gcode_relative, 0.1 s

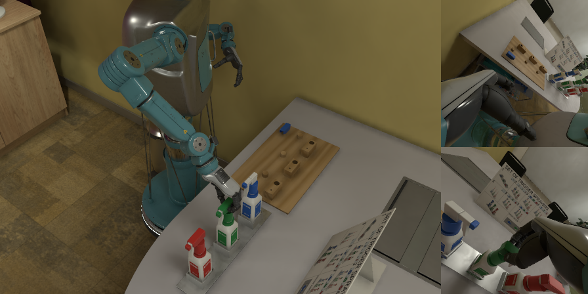R 307 -603 234, 1 1 -100, 87 -50 1, 16, tips 15 30 124, 22 60 125, 4 61 125. L 190 133 183, -32 -92 -22, -80 14 58, 96, tips 15 12 123, 21 -106 124, 4 -106 125. Base. Camera 428 -1448 1281, -12 71 -69, 99 16 -1

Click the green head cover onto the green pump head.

T1 G91 G1 X0.0 Y0.0 Z0.0 A0.0 B0.0 C0.0 S17.0
T1 M100 (thumb) -0.5 -4.6 1.0
T1 M100 (index) 0.6 3.1 0.6
T1 M100 (middle) -0.1 1.8 0.6
